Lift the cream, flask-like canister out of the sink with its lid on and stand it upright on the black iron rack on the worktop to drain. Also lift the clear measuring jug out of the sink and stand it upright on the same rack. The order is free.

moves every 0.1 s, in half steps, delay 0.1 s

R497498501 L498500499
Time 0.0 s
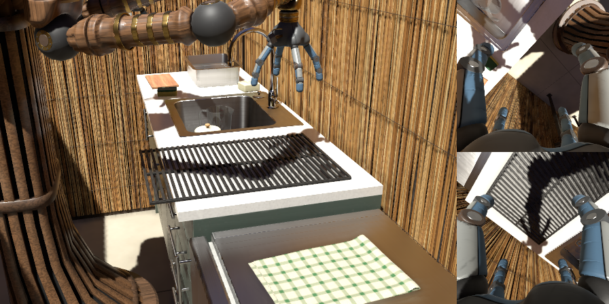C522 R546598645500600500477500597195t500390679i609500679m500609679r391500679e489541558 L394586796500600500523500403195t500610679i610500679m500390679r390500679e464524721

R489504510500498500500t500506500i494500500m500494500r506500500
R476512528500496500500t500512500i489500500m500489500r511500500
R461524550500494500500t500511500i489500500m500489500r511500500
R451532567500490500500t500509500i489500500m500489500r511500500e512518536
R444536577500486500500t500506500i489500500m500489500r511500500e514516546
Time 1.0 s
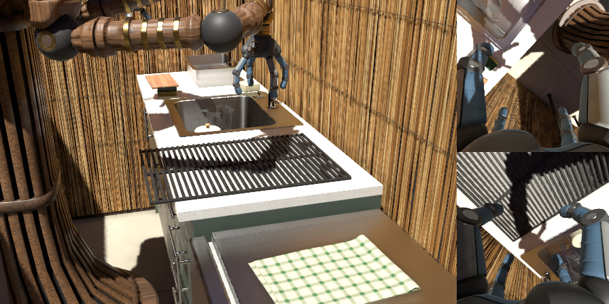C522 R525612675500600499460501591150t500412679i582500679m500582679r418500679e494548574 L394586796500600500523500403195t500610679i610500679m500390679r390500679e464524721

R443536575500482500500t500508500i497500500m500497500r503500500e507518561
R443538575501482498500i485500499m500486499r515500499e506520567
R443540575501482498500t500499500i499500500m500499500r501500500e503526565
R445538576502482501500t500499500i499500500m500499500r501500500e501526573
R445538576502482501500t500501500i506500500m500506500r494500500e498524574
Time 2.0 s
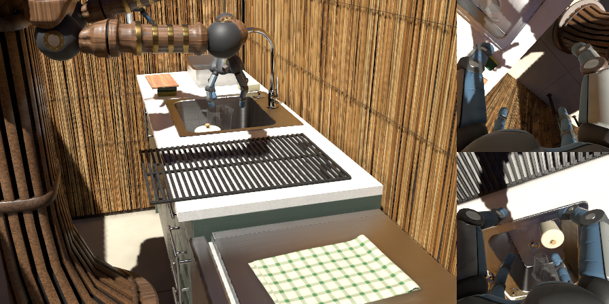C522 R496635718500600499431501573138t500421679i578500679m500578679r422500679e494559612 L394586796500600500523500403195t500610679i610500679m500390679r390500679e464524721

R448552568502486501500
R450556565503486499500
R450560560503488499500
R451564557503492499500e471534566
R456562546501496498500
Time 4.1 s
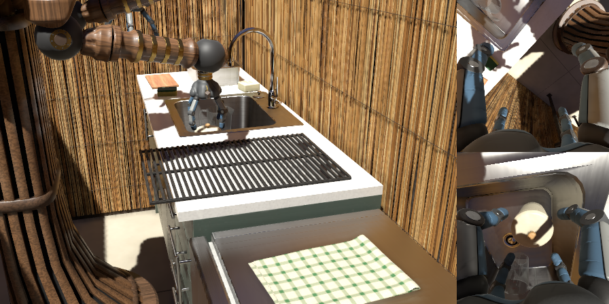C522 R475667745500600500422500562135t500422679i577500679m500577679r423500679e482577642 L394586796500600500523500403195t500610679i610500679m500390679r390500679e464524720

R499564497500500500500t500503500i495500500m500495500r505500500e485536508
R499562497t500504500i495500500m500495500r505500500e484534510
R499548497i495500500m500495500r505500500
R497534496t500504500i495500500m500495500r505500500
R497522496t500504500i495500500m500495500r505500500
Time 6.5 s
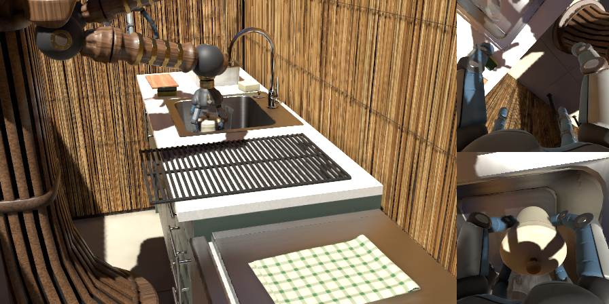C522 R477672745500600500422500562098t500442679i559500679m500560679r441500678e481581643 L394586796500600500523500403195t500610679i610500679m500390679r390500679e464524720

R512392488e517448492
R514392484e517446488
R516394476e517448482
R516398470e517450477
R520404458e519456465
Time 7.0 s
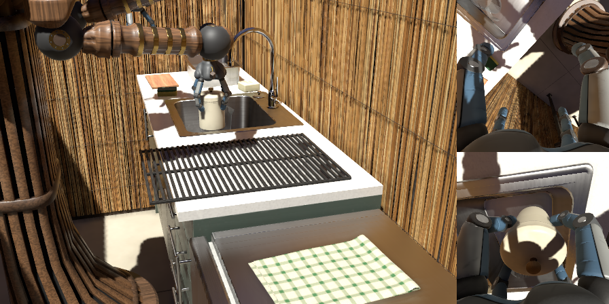C522 R481646742500600500422500562098t500442679i559500679m500560679r441500678e486566637 L394586796500600500523500403195t500610679i610500679m500390679r390500679e464524720

R521410446e520458457
R525426428e523466436
R526446413e524478421
R528468403e522486415
R526486397e518496409
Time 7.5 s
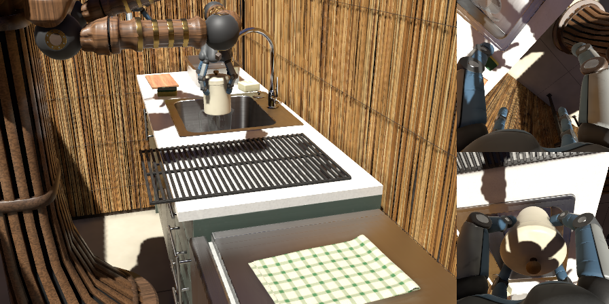C522 R488624723500600501422500562098t500442679i559500679m500560679r441500678e493555621 L394586796500600500523500403195t500610679i610500679m500390679r390500679e464524720

R522496396e514504405
R521494395r523502494e509500405
R517498393e505500401
R515500392e499506398
R513502393e494508400
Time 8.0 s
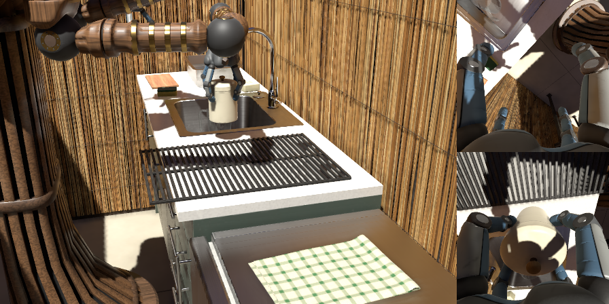C522 R494624695500600501422500562098t500442679i559500679m500560679r441500678e496555593 L394586796500600500523500403195t500610679i610500679m500390679r390500679e464524721

R508508393e489510402
R504516393e483514404
R500522396e479514404
R498530400e474518408
R497532403e471520416
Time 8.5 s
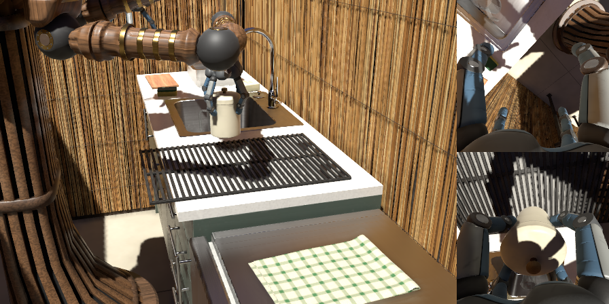C522 R495628666500600501422500562098t500442679i559500679m500560679r441500678e492557564 L394586796500600500523500403195t500610679i610500679m500390679r390500679e464524721

R495528416e470516422
R495524431e473514439
R496520452e480512458
R497512470e488510479
R498504486e495502491
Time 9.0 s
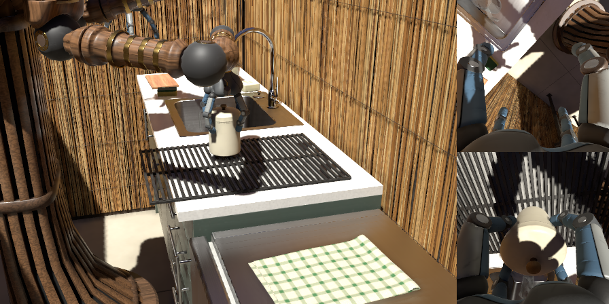C522 R495636647500600501422499562098t500442679i559500679m500560679r441500678e484562544 L394586796500600500523500403195t500610679i610500679m500390679r390500679e464524721

hold
hold
hold
hold
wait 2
R497498501
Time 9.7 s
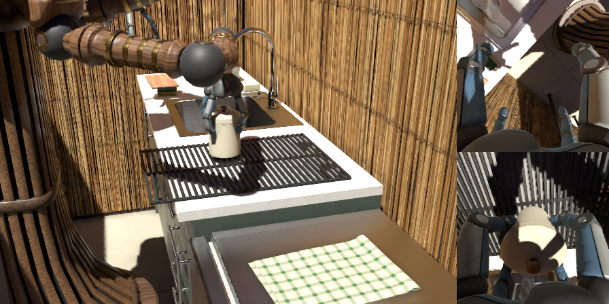C522 R495637646500600500422500562098t500442679i559500679m500560679r441500678e483562542 L394586796500600500523500403195t500610679i610500679m500390679r390500679e464524721

Ri476501494m499475494r523503494
hold
hold
R497498501
R497504501
R496508500
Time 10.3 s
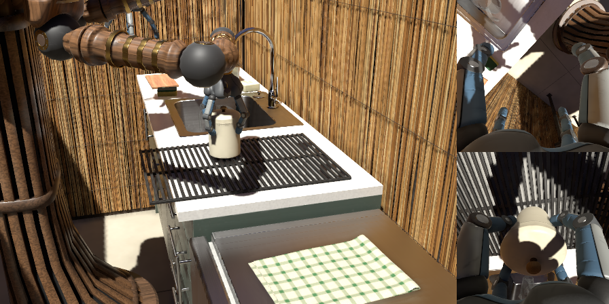C522 R495637646500600500422500562098t500442679i559500679m500560679r441500678e483562542 L394586796500600500523500403195t500610679i610500679m500390679r390500679e464524721

R498508499
R498506499
R498506499
R496508500
R496508500
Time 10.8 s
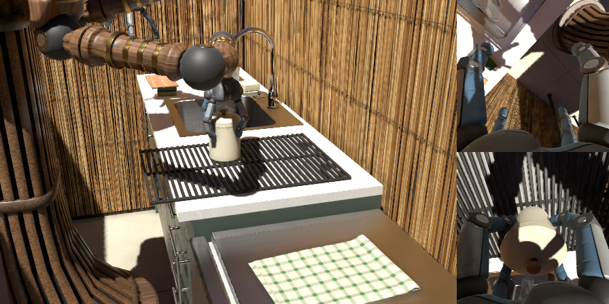C522 R495640646500600500422500562098t500442679i559500678m500560679r441500678e483564542 L394586796500600500523500403195t500610679i610500679m500390679r390500679e464524721

R498496499
R498496499
hold
hold
hold
hold
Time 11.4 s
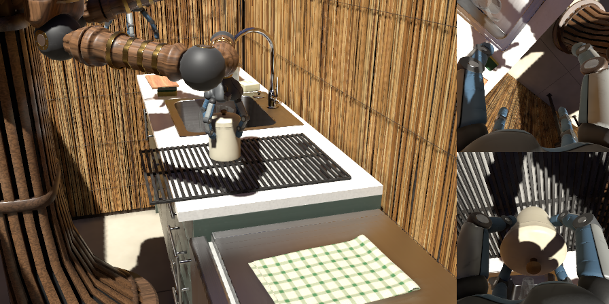C522 R495640646500600500422500562098t500442679i559501678m500560679r441500678e483564543 L394586796500600500523500403195t500610679i610500679m500390679r390500679e464524721

R496500500t500509498i486500497m499485497r514502497
Rt500502500i497500500m500497500r503500500
Rt500499500i501500500m500501500r499500500
R498502499t500499500i501500500m500501500r499500500
Rt500498500i502500500m500502500r498500500
Rt500498500i502500500m500502500r498500500
Rt500491500i507500500m500507500r493500500
Rt500487500i512500500m500512500r488500500
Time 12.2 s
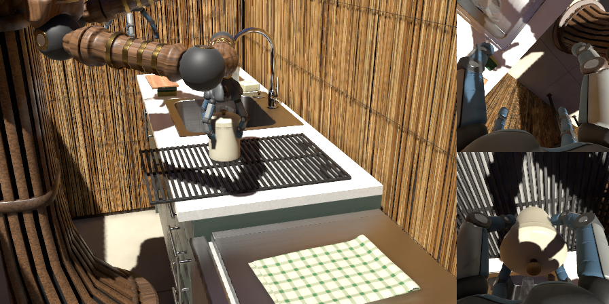C522 R494640646500600500422500562104t500440679i562501679m500563679r438500679e483565542 L394586796500600500523500403195t500610679i610500679m500390679r390500679e464524721

Rt500483500i516499500m500516500r484500500
Ri513499500r487500500
Rt500493500m500506500
hold
R497494501 L500502500t500497500i497500500m500503500r503500500
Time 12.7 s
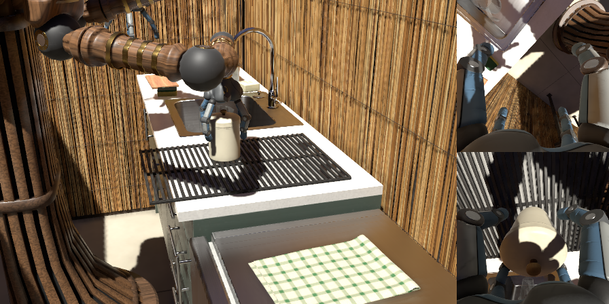C522 R494640646500600500422500562138t500421679i578500679m500579679r422500679e483565542 L394586796500600500523500403195t500610679i610500679m500390679r390500679e464524721

R497480501 L516516503500498500500t500492500i491500500m500509500r509500500
R500462500 L537532506500494500500t500488500i488500500m500512500r512500500
R500440500 L557550509500492500500t500489500i489500500m500511500r511500500
R498424499e505456504 L570564511501488498500t500492500i489500500m500511500r511500500
R498412499e503448504 L575570513503486499500t500495500i489500500m500511500r511500500e510558456
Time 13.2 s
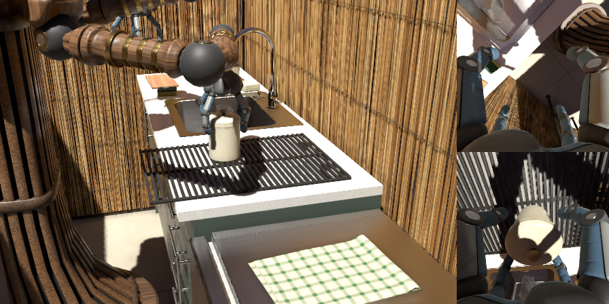C522 R495635646500600500422500562139t500421679i579500679m500579679r421500679e483561542 L400591797499600500526500403179t500600679i599500679m500401679r401500679e466532716

R496408494e501452498 L575570513503486499500t500495500i489500500m500511500r511500500
R492420470e487458476 L576568512502484496500t500494500i496500500m500504500r504500500
R488436441 L578568512502482496500t500493500i496500500m500504500r504500500
R485460418 L578566512504484497500t500492500i496500500m500504500r504500500
R486478407 L580564513504484497500t500496500i487500500m500513500r513500500
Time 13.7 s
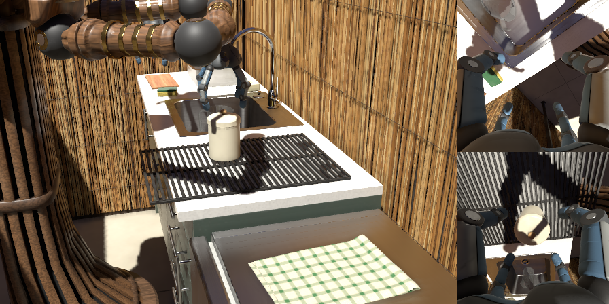C522 R494612642500600500422500562139t500421679i579500679m500579679r421500679e480548536 L422610800499600500540500408156t500589679i586500679m500414679r414500679e468547707

R483488404e441502419 L580566513502482496500t500502500i499500500m500501500r501500500e500538476
R482486406e437498422 L580568513502482496500t500499500i501500500m500499500r499500500e500534487
R482484406e433498427 L579568515502482496500t500498500e500532487
R483482410e429500429 L578568517504482497500
R484482422 L578568517504484497500
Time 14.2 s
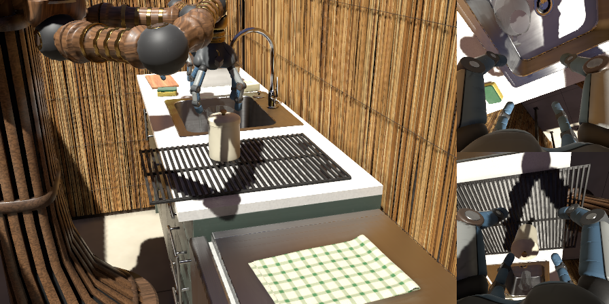C522 R489606613500600501421500562139t500421679i579500679m500579679r421500679e462548513 L446631804499600501556501417147t500584679i582500679m500418679r418500679e468558702

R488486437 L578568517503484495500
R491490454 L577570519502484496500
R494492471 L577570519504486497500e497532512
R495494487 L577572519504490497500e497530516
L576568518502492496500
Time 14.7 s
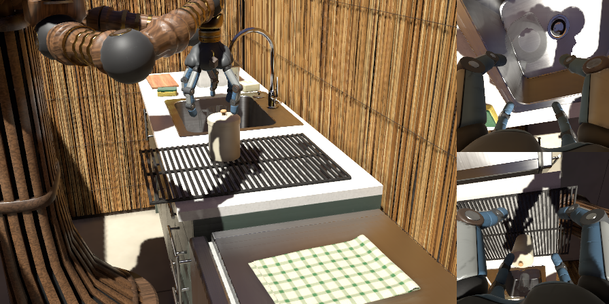C522 R487603597500600501422499562139t500421679i579500679m500579679r421500679e447548502 L468650808500600503568502427146t500583679i582500679m500418679r418500679e467568703

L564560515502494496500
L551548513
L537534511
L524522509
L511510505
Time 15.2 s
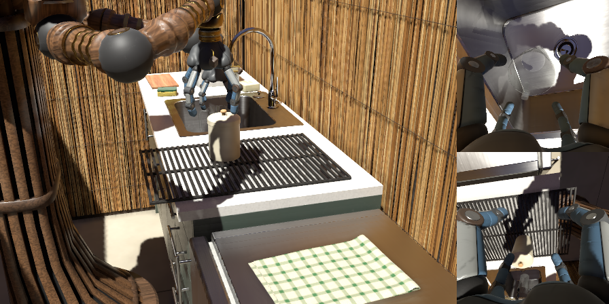C522 R487603597500600500422500562139t500421679i579500679m500579679r421500679e447548501 L485665811500600503571502430146t500583679i582500679m500418679r418500679e466575708

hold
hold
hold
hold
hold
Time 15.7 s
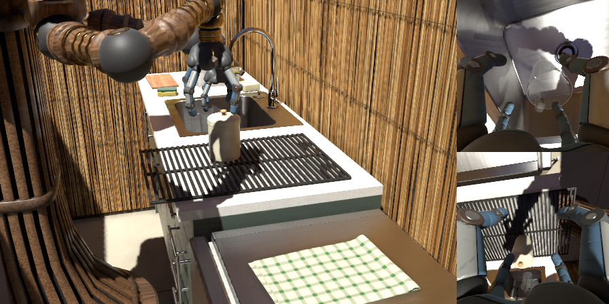C522 R487603597500600500422500562139t500421679i579500679m500579679r421500679e447548501 L486667811501600504571502430146t500583679i582500679m500418679r418500679e466576709

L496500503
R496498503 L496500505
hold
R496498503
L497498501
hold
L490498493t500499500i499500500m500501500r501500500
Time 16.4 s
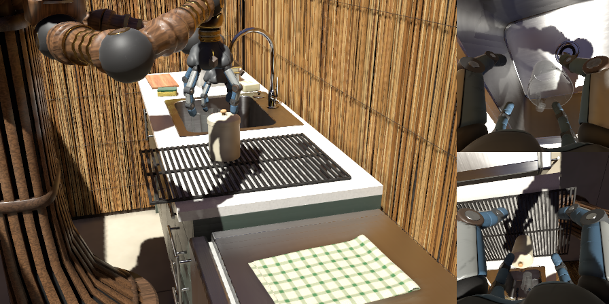C522 R487603597500600500422500562139t500421679i579500679m500579679r421500679e447548501 L486667812501600504571502430146t500583679i582500679m500418679r418500679e466576709

L477500478497500501500e501494487
L468502465496500500500
L465502462496500500500
L468504465495500502500
L474508475
